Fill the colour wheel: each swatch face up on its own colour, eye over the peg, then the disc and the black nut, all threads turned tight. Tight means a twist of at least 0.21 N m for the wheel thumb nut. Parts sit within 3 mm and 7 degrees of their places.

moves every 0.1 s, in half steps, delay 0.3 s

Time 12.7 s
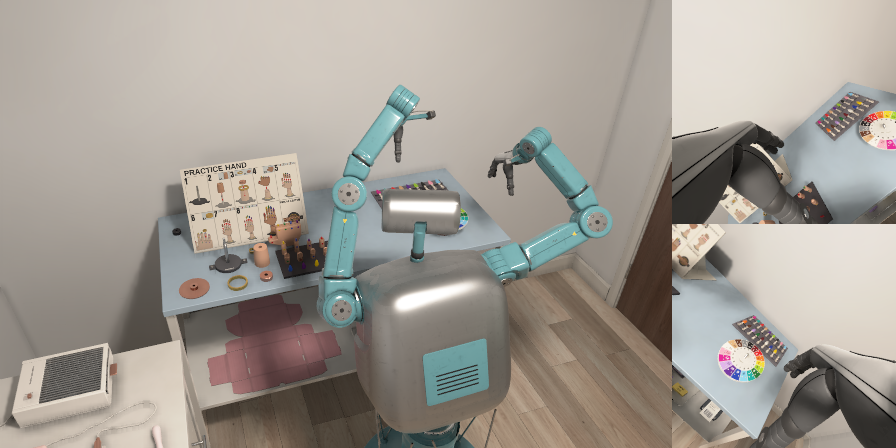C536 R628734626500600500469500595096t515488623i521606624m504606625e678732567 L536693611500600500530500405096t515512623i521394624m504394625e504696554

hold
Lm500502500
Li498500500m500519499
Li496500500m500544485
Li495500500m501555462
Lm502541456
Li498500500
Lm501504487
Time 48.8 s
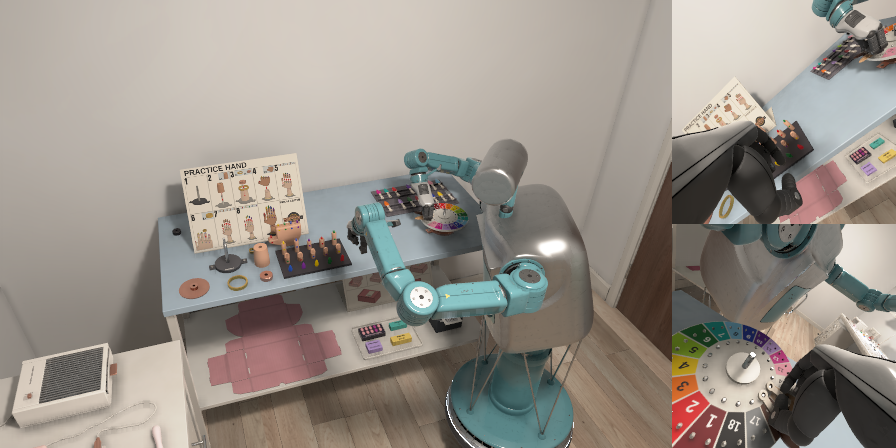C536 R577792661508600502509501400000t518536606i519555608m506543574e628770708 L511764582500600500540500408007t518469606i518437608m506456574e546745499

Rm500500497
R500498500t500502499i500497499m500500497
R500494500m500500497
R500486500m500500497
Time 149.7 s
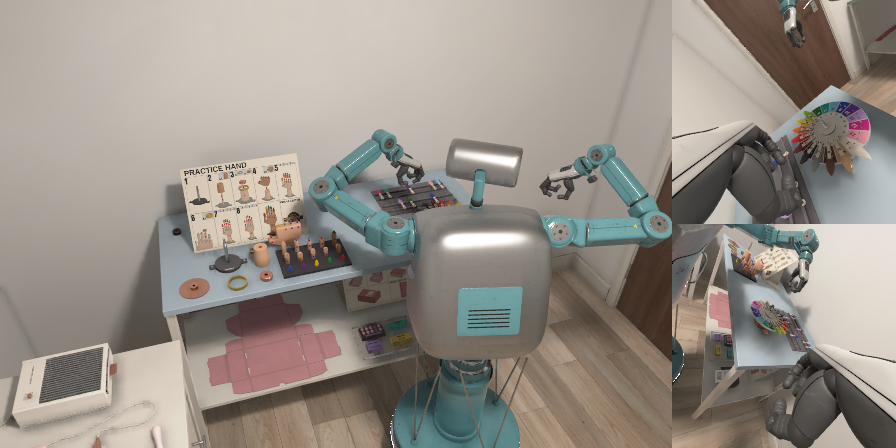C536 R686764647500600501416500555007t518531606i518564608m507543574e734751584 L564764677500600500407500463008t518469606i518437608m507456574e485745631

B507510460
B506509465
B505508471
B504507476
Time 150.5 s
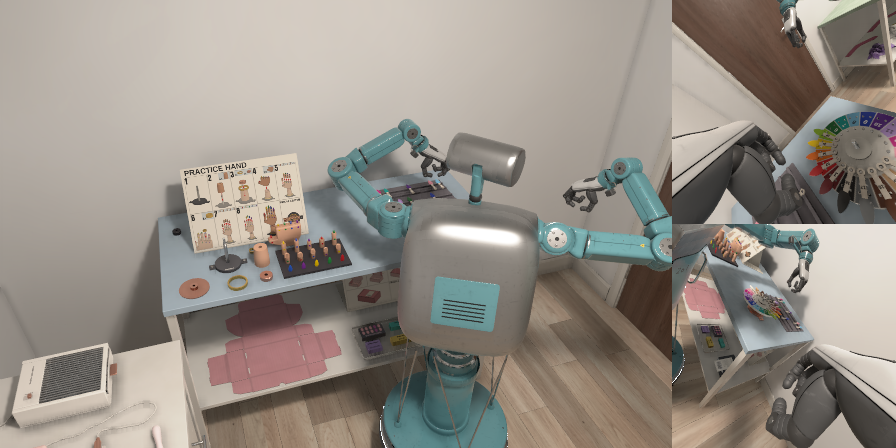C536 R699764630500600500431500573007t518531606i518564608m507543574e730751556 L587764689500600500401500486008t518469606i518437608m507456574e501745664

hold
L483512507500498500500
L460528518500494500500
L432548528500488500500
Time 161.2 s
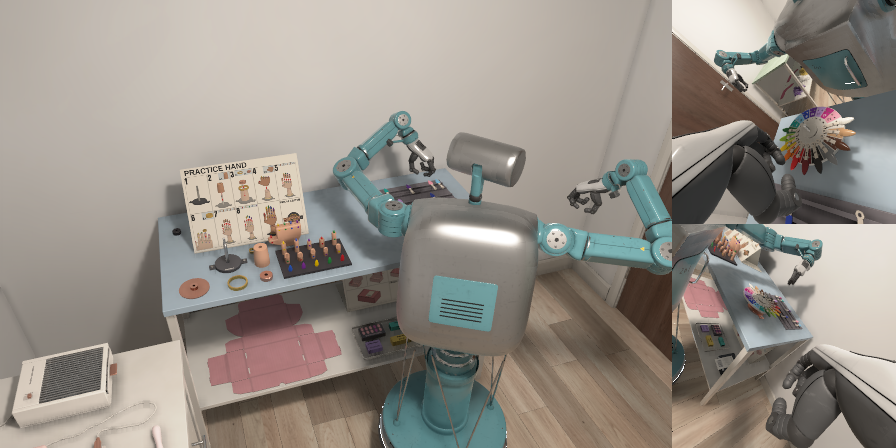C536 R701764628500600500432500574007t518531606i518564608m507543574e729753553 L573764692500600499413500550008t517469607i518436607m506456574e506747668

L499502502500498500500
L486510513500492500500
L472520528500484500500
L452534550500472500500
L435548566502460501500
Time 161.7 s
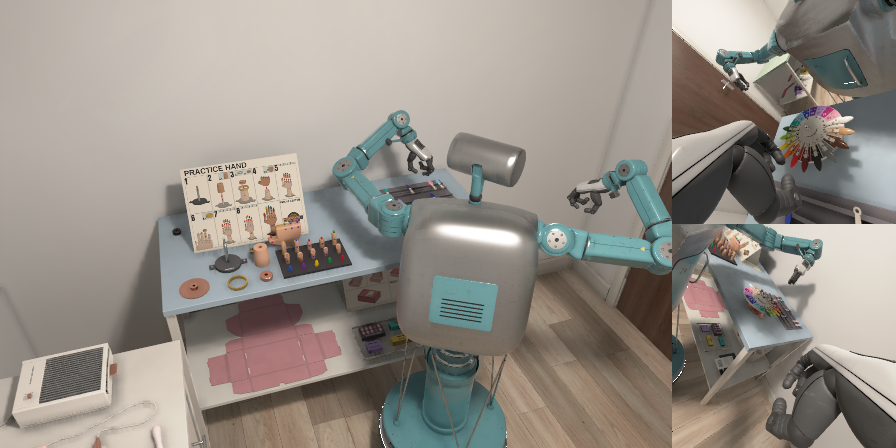C536 R701764628500600500432500574007t518531606i518564608m507543574e730753553 L573764693500600499413500549008t517469607i518436607m506456574e505747668

L428558571502450501500e455516470
L428564571500442500500e453516465
L433570565501436498500e452518462
L442574556502432501500
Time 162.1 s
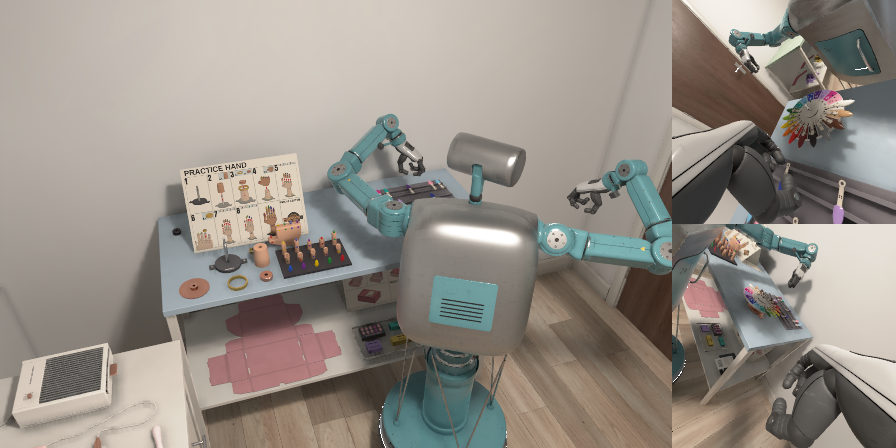C536 R701764628500600500432500574007t518531606i518564608m507543574e729753553 L563771703500600499405500531008t517469607i518436607m506456574e499750665

L461574536502442501500
L481570520503456499500
L494554508503476499500
L499534502
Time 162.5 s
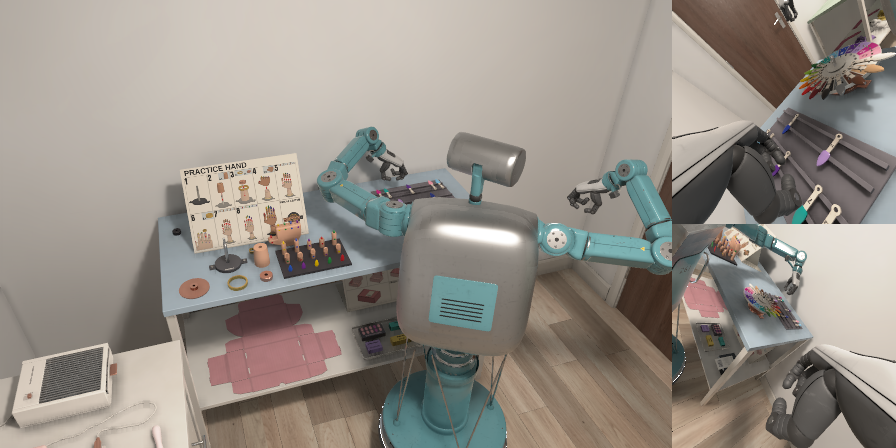C536 R701764628500600500432500574007t518531606i518564608m507543574e729752553 L549786716500600499401500485008t517469607i518436607m506456574e490754658

L500516500
L500506500500500500500
L500500500
hold
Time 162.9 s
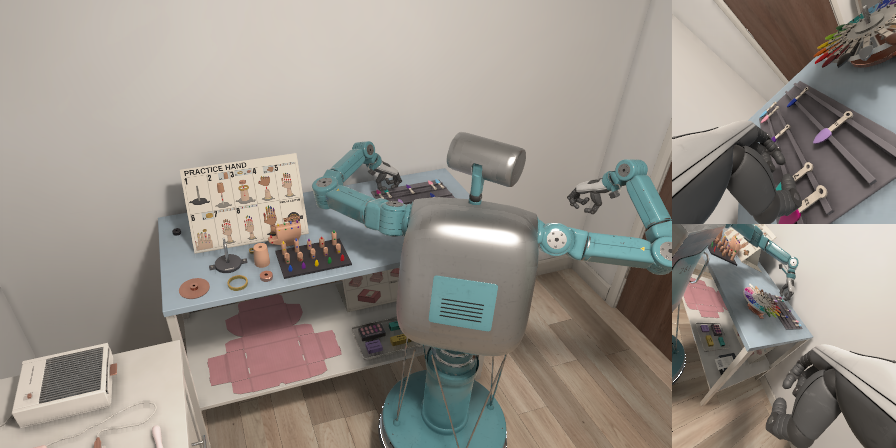C536 R701764628500600500432500574007t518531606i518564608m507543574e729752553 L547797719500600500406500466008t517469607i518436607m506456574e486757654

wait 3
L504510497499498502500
L505520496499496502500
L504522497
L501516498
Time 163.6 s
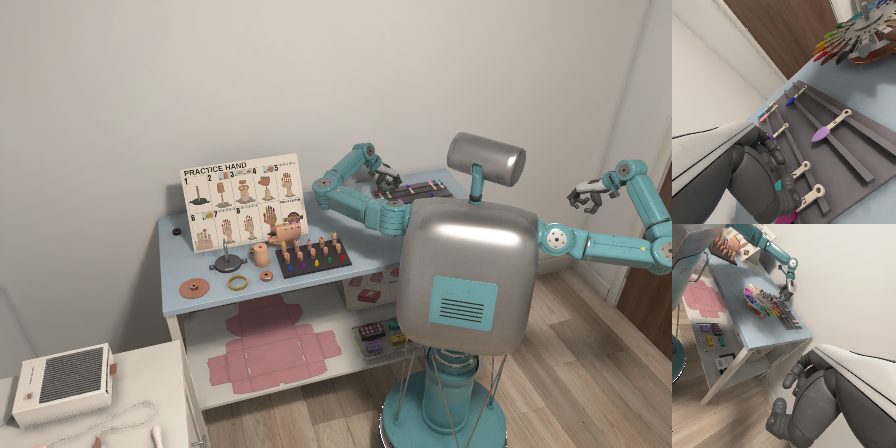C536 R701764628500600500432500574007t518531606i518564608m507543574e729752553 L547798719500600500406500466008t517469607i518436607m506456574e486758653

L500510500
hold
hold
hold
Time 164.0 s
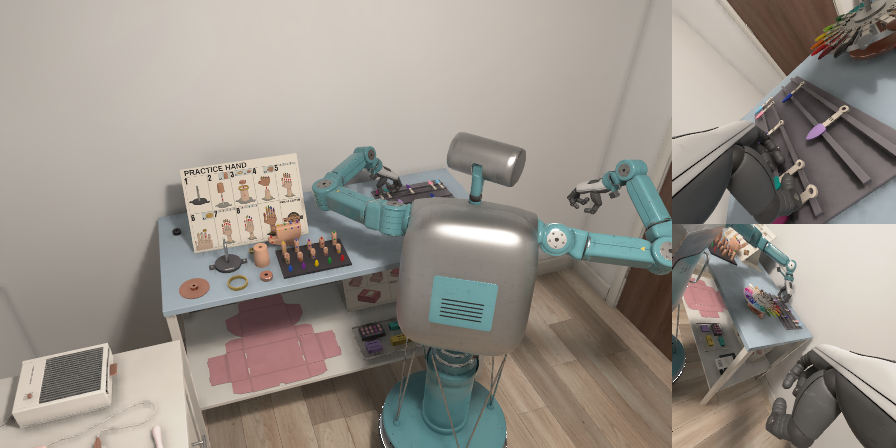C536 R701764628500600500432500574007t518531606i518564608m507543574e729752553 L547802719500600500407499464008t517469607i518436607m506456574e486759653

Lt500495500i500504501
hold
Li500505500
Li501506500
Li501506500
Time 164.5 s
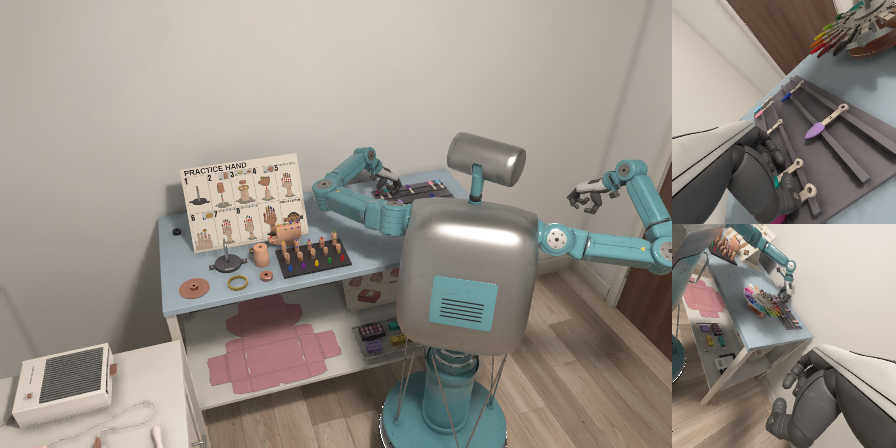C536 R701764628500600500432500574007t518531606i518564608m507543574e729752553 L547802719500600500407499464005t517467607i518438608m506456574e486759653

Lt501499500i501506500
Lt501498500i501506499
Lt500502499i500501499
Lt500499498i500502498m500500499
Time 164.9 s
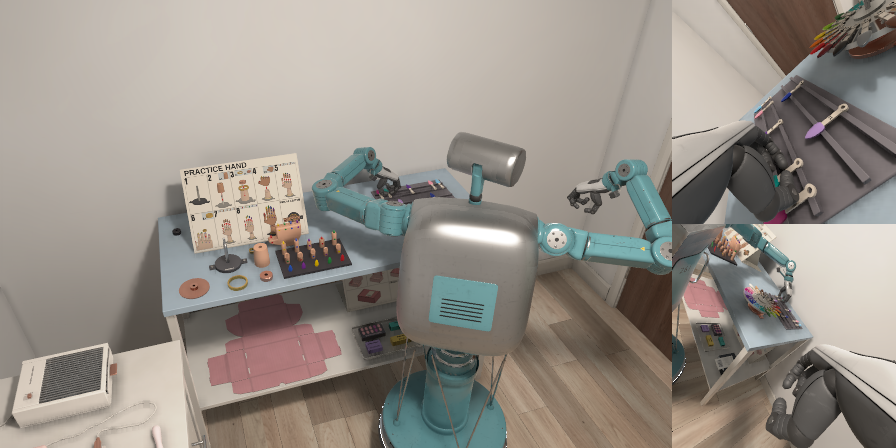C536 R701764628500600500432500574007t518531606i518564608m507543574e729752553 L547802719500600500407499464000t517464607i519444609m506456574e486759653

Lm500500497
L500490500i500502499
L500474500m500500497
L500442500500508500500m500500497
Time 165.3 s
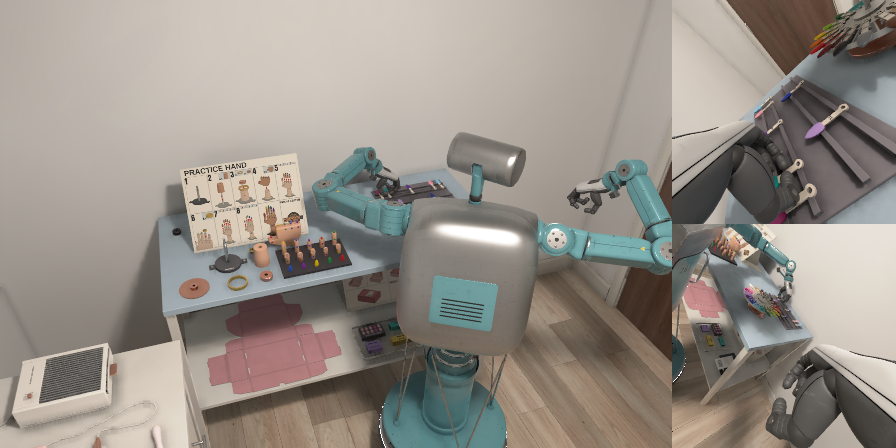C536 R701764628500600500432500574007t518531606i518564608m507543574e729752553 L547802719500600500407499464000t517465606i519446608m506456573e486759653

L496406498500522500500
L491382495500536500500e523460525
L487372491500546500500e533450533
L483384489500542500500
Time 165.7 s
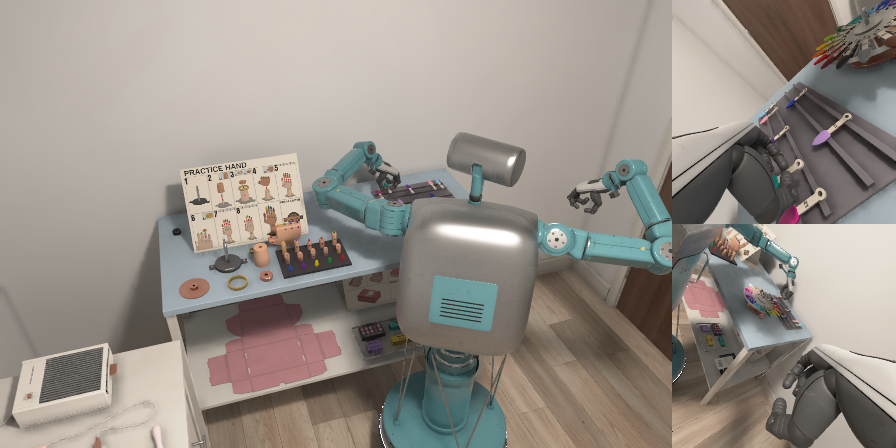C536 R701764628500600500432500574007t518531606i518564608m507543574e729752553 L547794719500600500405500468000t517465606i519446608m506456569e486757654

L486412488499532502500
L490446493499520502500
hold
L500496500
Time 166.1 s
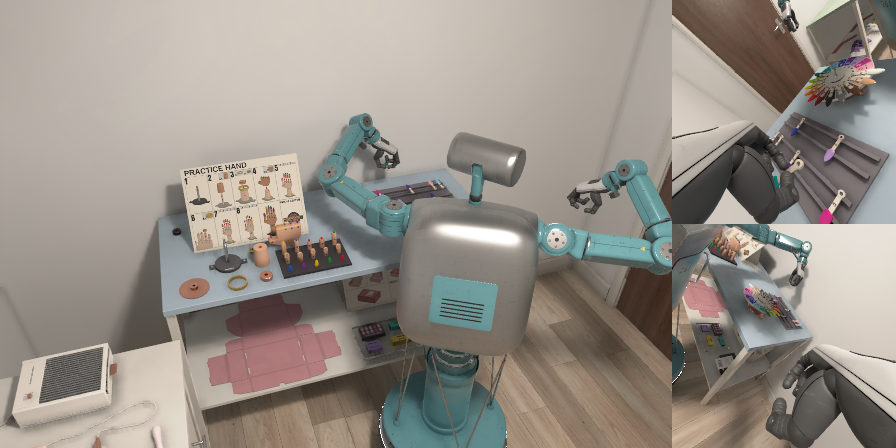C536 R701764628500600500432500574007t518531606i518564608m507543574e729752553 L544769717500600501400500497000t517465606i519446608m506456569e492748659

hold
L500500500
B499501496
B495505486
B490511472
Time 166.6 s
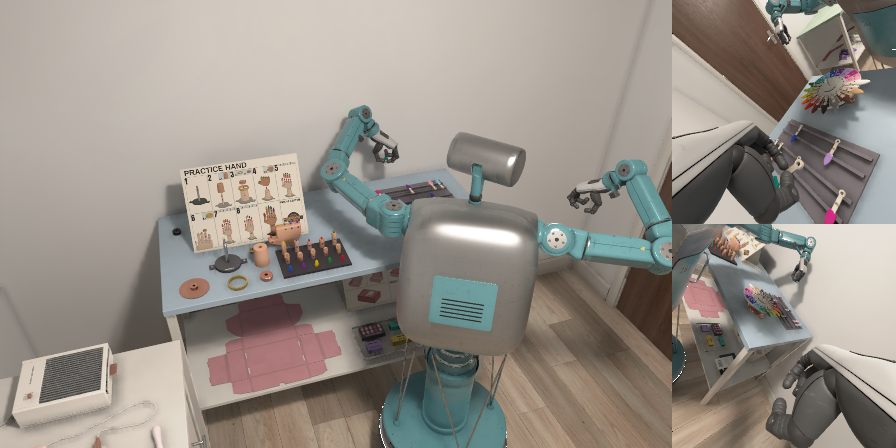C536 R701764628500600500432500574007t518531606i518564608m507543574e729752553 L543764716499600500400499503000t517465606i519446608m506456569e495745661

B485516459
B481520447
B479524438
B477526431
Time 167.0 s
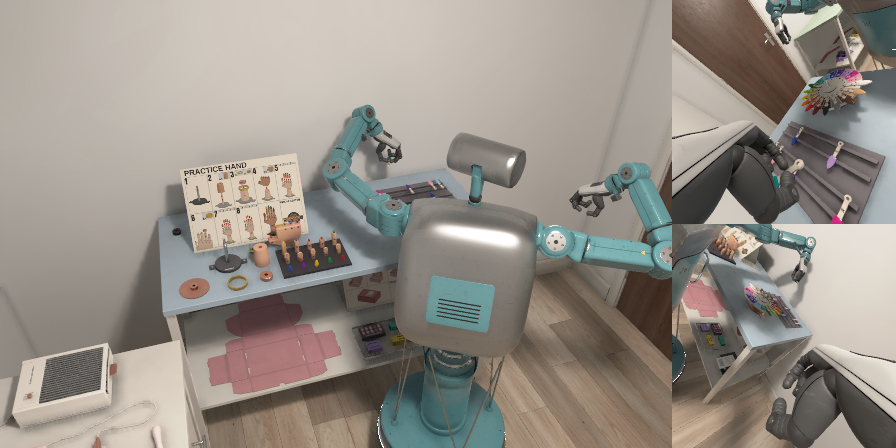C536 R702764622500600500436500577007t518531606i518564608m507543574e727752545 L548764717499600500400499507000t517465606i519446608m506456569e497745664

B476527429
B476527429
B477526433
B480523440
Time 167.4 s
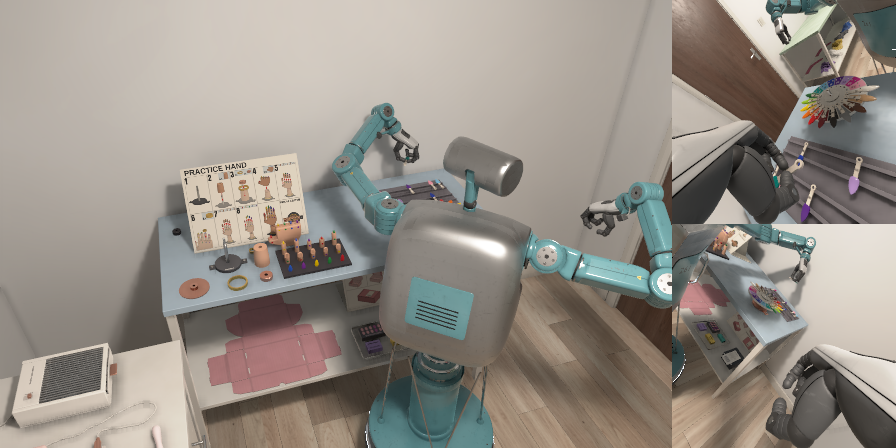C536 R700764594500600500451500587007t518531606i518564608m507543574e710752514 L566764716499600500403499525000t517465606i519446608m506456569e506745673

B483519450
B487515461
B491509475
B496504489
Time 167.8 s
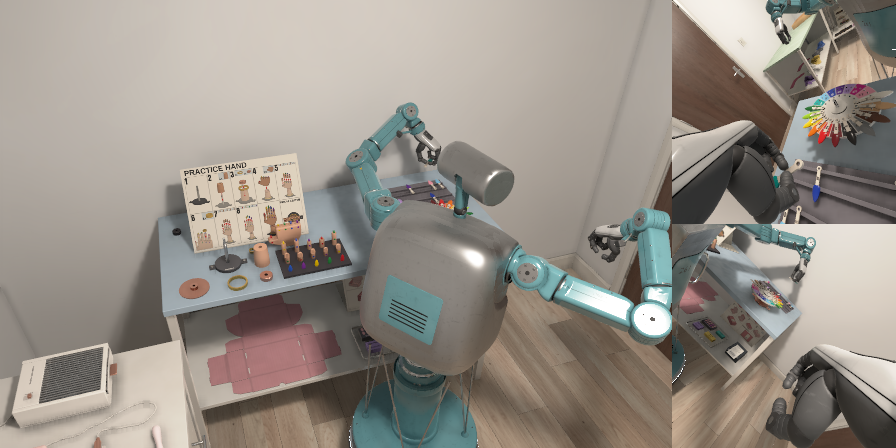C536 R692764564500600501470500595007t518531606i518564608m507543574e686753484 L586764710499600500410499544000t517465606i519446608m506456569e519745681

hold
hold
hold
hold
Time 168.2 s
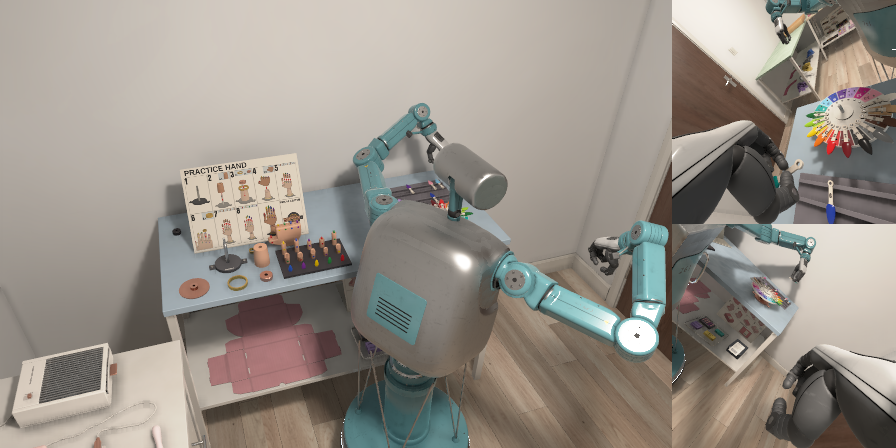C536 R687764553500600500478500598007t518531606i518564608m507543574e674753473 L593764707500600501414499552000t517465606i519446608m506456569e524745684

hold
hold
L506504479500508500500
L516510452500518500500
L527518422501534498500
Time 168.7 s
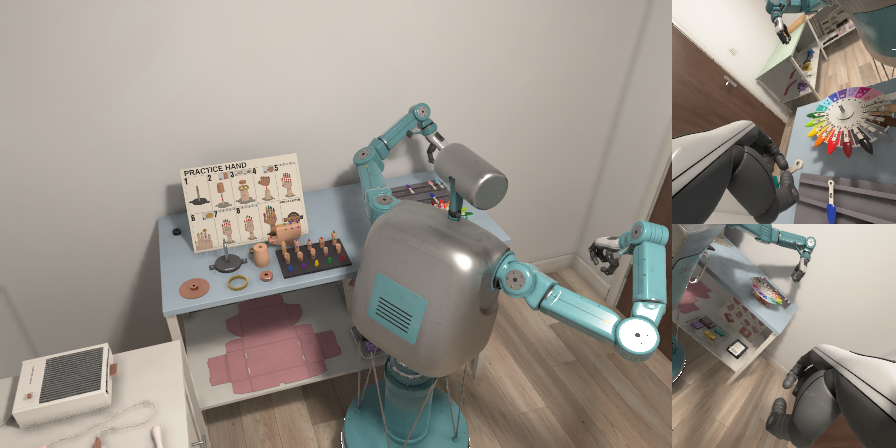C536 R687764553500600500478500597007t518531606i518564608m507543574e674752474 L593764708500600501414499552000t517465606i519446608m506456569e524745684

L533522396501546498500
L537528384501556498500
L538530382501562498500e541516503
L536534386499570497500e555514501
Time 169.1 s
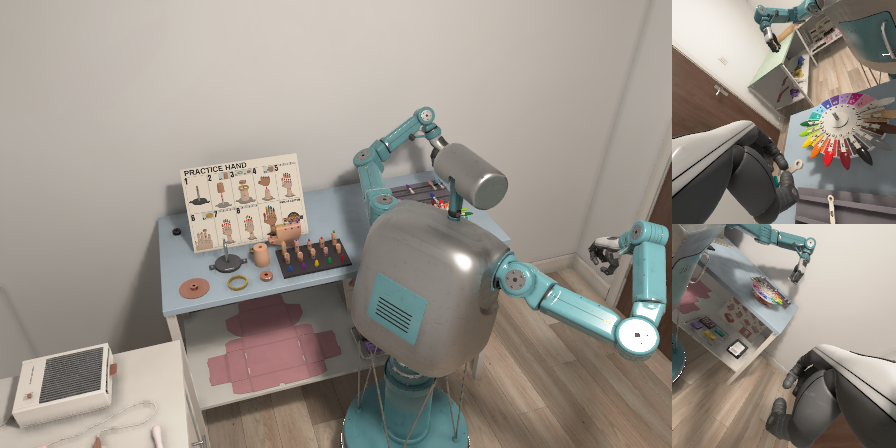C536 R687764553500600500478500597007t518531606i518564608m507543574e674752474 L596766698500600501422499563000t517465606i519446608m506456569e524747684

L533534396499576497500e568516499
L529536414499578497500
L521538432499574497500
L512548459498558499500
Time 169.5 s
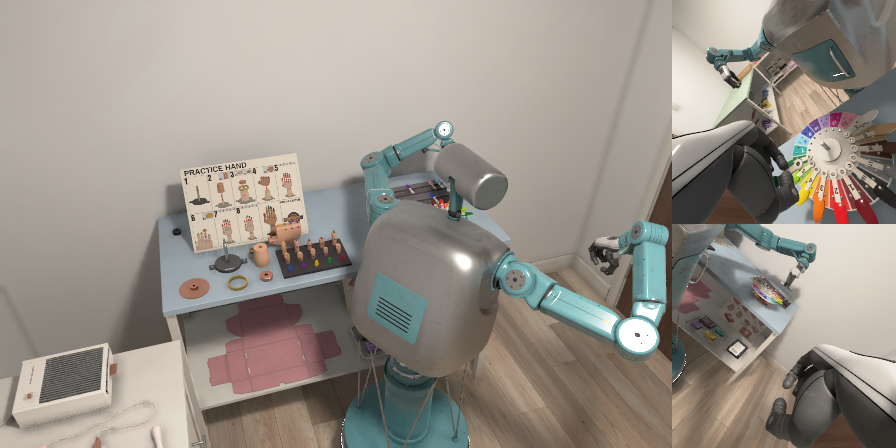C536 R687764553500600500478500597007t518531606i518564608m507543574e674752474 L604772674502600502457499590000t517465606i519446608m506456569e532751685

L506556480498538499500
L501550494498520499500
L501534498
L500516500
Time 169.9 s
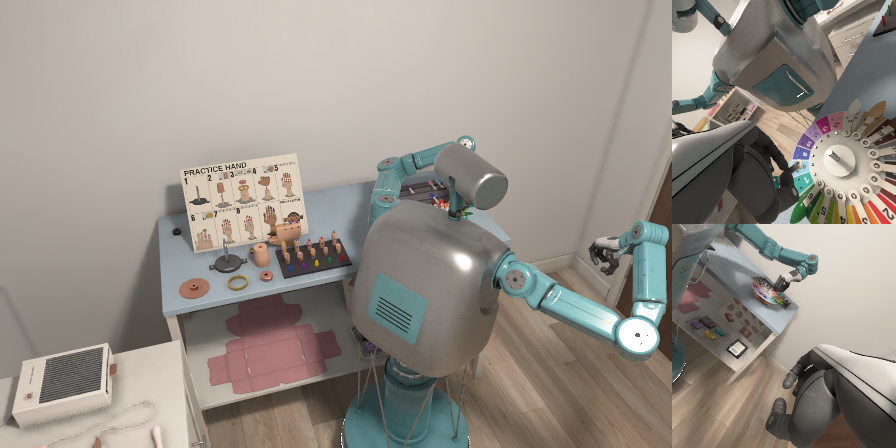C536 R687764553500600500478500597007t518531606i518564608m507543574e674752474 L609781659505600500508500600000t517465606i519446608m506456569e546756683

L500506500
hold
hold
hold
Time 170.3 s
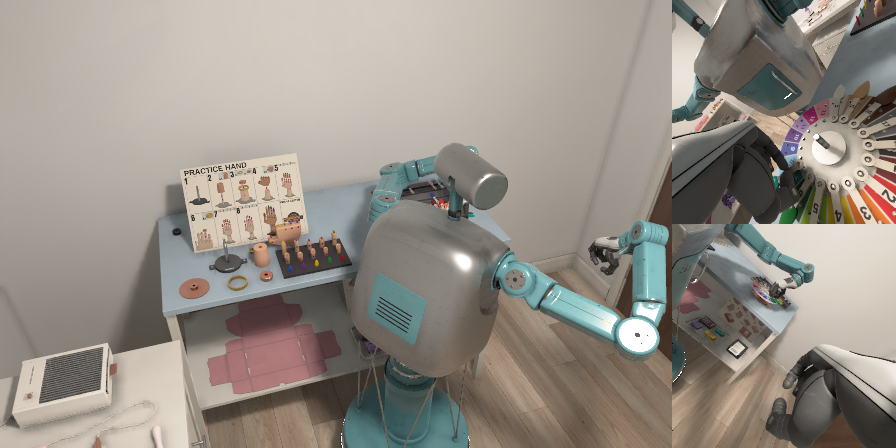C536 R687764553500600500478500597007t518531606i518564608m507543574e674752474 L609789658505600499517501599000t517465606i519446608m506456569e548760682

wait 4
L501502503502500501500
L502504505503498504500
L502504505
L501504503
L500506500
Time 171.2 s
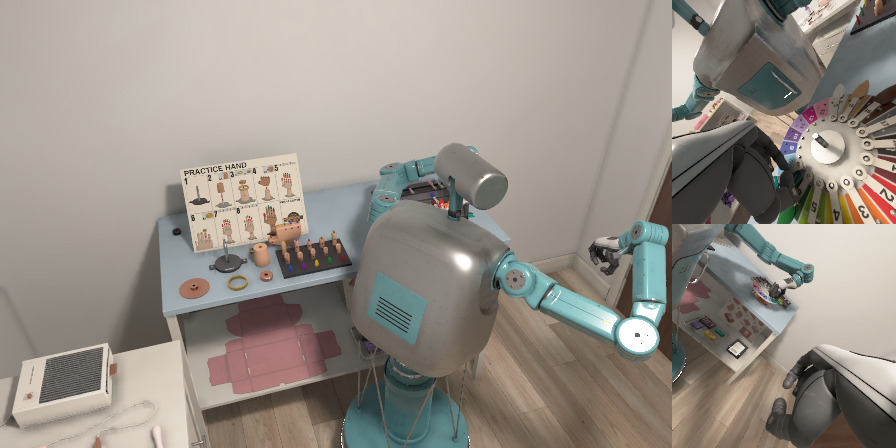C536 R687764553500600500478500597007t518531606i518564608m507543574e674752474 L609789658505600499516500599000t517465606i519446608m506456569e548760682

L501510498
L501510498
L501508498
hold
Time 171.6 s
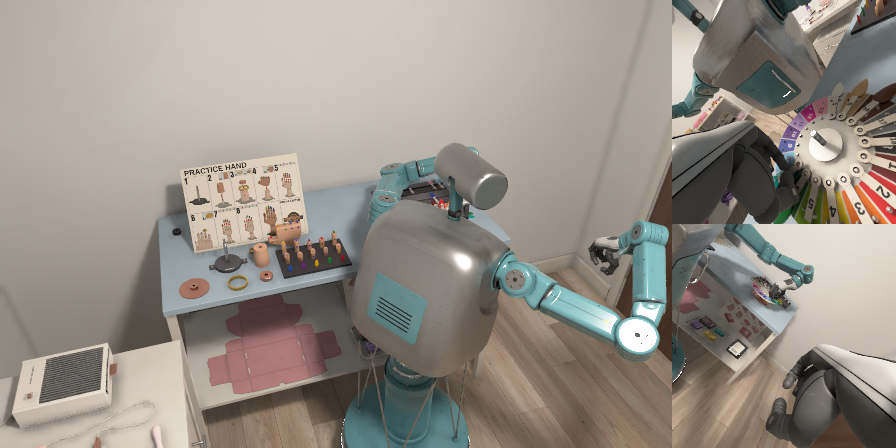C536 R687764553500600500478500597007t518531606i518564608m507543574e674752474 L609790659503600500516500599000t517465606i519446608m506456569e548760682

L500504500
hold
hold
Lt500499500i500501500
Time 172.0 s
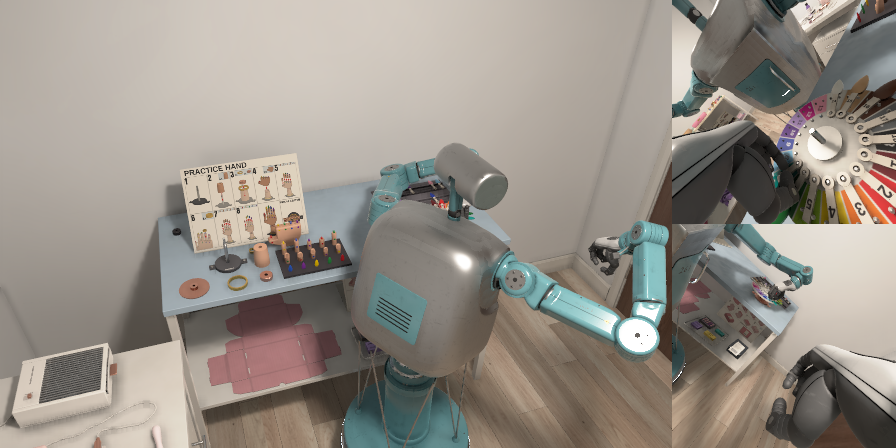C536 R687764553500600500478500597007t518531606i518564608m507543574e674752473 L609792658503600500516500599000t517465606i519446608m506456569e548761682

L500498500t500500499i500501500
Lt500501500i500499500
L500496500t500502500i500498500
Lt500503500i500497499
L500496500t500506502i499491500m500500502
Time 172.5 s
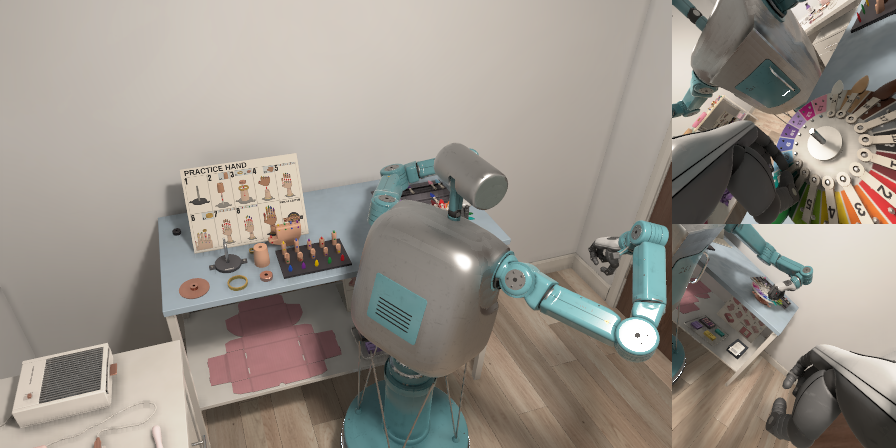C536 R687764553500600500478500597007t518531606i518564608m507543574e674752474 L609792658503600500516500599000t517465606i519446608m506456569e548761682

Lt500503501m500501503
L500494500t500501500i499495500m500501504
L500482500m500500502e501484503
L499466502500498500500m500500502
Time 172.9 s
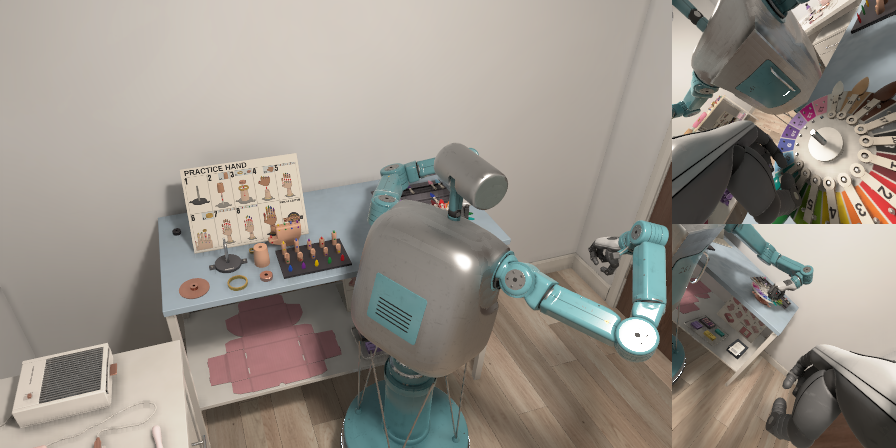C536 R687764553500600500478500597007t518531606i518564608m507543574e674752474 L609791658503600500516500599006t517470607i518440608m506456570e548761682

L499448506502484501500m500499502
L499438511502468501500
L497448528500448500500
L495464545499430502500
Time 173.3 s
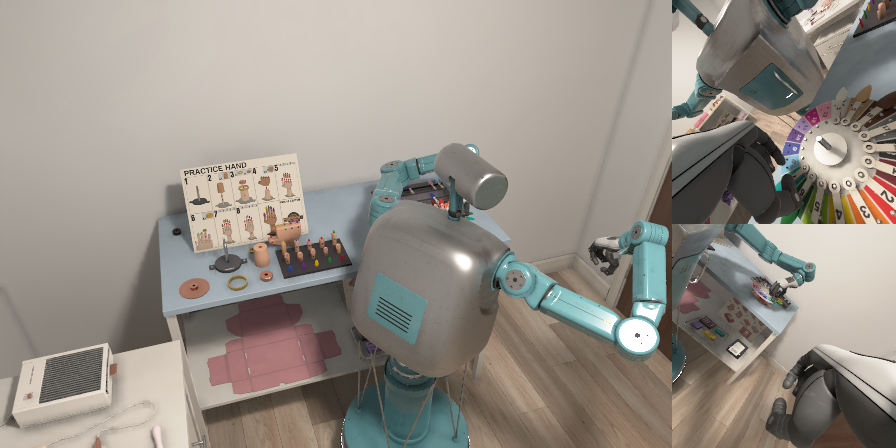C536 R687764553500600500478500597007t518531606i518564608m507543574e674752474 L609786659503600500514499599007t517470606i518437608m506457573e548758683

L491472565499422502500e434482507
L489472579498422499500e435480505
L487472596498422499500e441482501
L486474610499424502500e454482499
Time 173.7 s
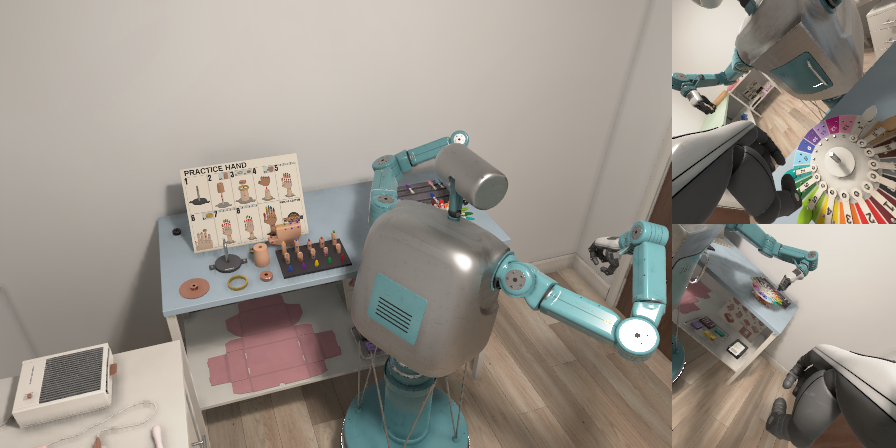C536 R687764553500600500478500597007t518531606i518564608m507543574e674752474 L608776666501600502472499596008t517469606i518437608m506456574e541754684

L485474618500428500500
L485476622500432500500
L485476625500436500500
L485478621500444500500
